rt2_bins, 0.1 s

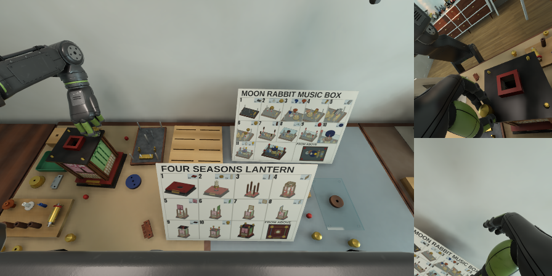R 530 -290 571, -1 0 -100, 100 0 -1, 96, tips 15 -12 123, 21 106 124, 4 106 125, -13 107 122, -28 104 102. L 459 375 214, 0 0 -100, 96 28 0, 15, tips 21 -32 124, 24 -63 125, 5 -62 124, -10 -42 56, -22 -42 51. Base. Head 0 55. Camera 97 0 683, 57 0 -82, 0 -100 0

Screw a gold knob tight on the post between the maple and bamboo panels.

0 128 128 128 128 128 128 0 128 128 128 128 128 128 128 128 128 128 128 128 128 128 128 128 128 128 128 128 128 254 130 134 131 128 124 130 127 126 128 128 128 128 128 128 128 128 128 128 128 128
